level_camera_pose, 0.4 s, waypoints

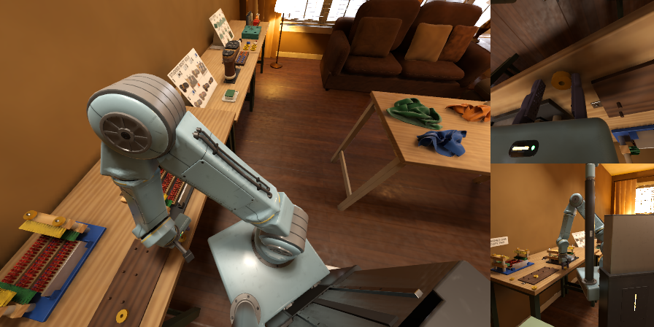R -242 648 119, 0 100 1, -44 0 -90, 44. Camera 1466, 0 81 59, 100 0 0
R439662280500600501456500410044

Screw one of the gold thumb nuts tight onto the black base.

R439662280500600501457501410003
